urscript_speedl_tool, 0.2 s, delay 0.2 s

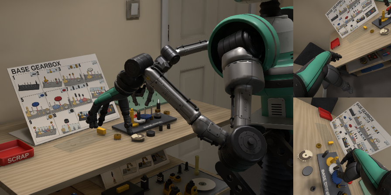R -21 475 1563, -4 100 -1, -100 -4 4, 12, tips 15 27 124, 15 67 126, 7 42 72, -10 41 64, -22 39 58. L -95 406 1099, 0 100 0, 80 0 -59, 96, tips 15 12 123, 21 -106 124, 4 -106 125, -13 -107 122, -28 -104 102. Base. Camera 580, 0 28 96, 100 0 0

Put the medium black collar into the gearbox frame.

speedl(in_tool([0.065, -0.132, 0.079, 0.07, 0.00, -0.10]), a=5) # right
rq_move(220) # right
set_thumb([0.000, 0.000, 0.000]) # right
set_index([0.000, 0.000, 0.000]) # right
set_middle([0.000, 0.000, 0.000]) # right
set_ring([0.000, -0.005, 0.002]) # right
set_little([0.000, 0.000, 0.000]) # right
speedl(in_tool([0.000, 0.000, 0.000, 0.00, 0.00, 0.00]), a=5) # left
rq_move(0) # left
set_thumb([0.000, 0.000, 0.000]) # left
set_index([0.000, 0.000, 0.000]) # left
set_middle([0.000, 0.000, 0.000]) # left
set_ring([0.000, 0.000, 0.000]) # left
set_little([0.000, 0.000, 0.000]) # left
set_base([0.000, 0.000, 0.00])
